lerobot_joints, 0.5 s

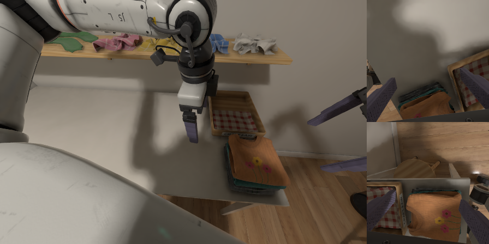R joints 117 58 -104 109 -75 84 -48, 455 -243 989, 13 12 -98, -98 -13 -15, 128. L joints 115 35 -96 118 -77 82 -1, 397 91 989, 16 -8 -98, 98 13 15, 128. Torso joints 314. Base. Head 24 49. Camera 141 32 1280, 60 26 -76, 41 -91 0
{"right_j1.pos": 116.8, "right_j2.pos": 57.5, "right_j3.pos": -103.8, "right_j4.pos": 109.1, "right_j5.pos": -75.3, "right_j6.pos": 83.8, "right_j7.pos": -47.8, "right_grip.pos": 100, "left_j1.pos": 114.8, "left_j2.pos": 35.5, "left_j3.pos": -96.4, "left_j4.pos": 118.0, "left_j5.pos": -76.7, "left_j6.pos": 82.1, "left_j7.pos": -0.9, "left_grip.pos": 100, "t1.pos": 314.2, "forward.pos": 0.0, "left.pos": 0.0, "turn_left.pos": 0.0, "pan.pos": 24.0, "tilt.pos": 49.3}

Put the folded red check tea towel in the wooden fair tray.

{"right_j1.pos": 117.7, "right_j2.pos": 59.7, "right_j3.pos": -103.6, "right_j4.pos": 111.2, "right_j5.pos": -75.1, "right_j6.pos": 85.7, "right_j7.pos": -46.9, "right_grip.pos": 100, "left_j1.pos": 115.4, "left_j2.pos": 37.0, "left_j3.pos": -95.8, "left_j4.pos": 120.3, "left_j5.pos": -75.5, "left_j6.pos": 83.1, "left_j7.pos": -0.9, "left_grip.pos": 100, "t1.pos": 314.2, "forward.pos": -0.1, "left.pos": 0.0, "turn_left.pos": 0.0, "pan.pos": 23.9, "tilt.pos": 49.3}
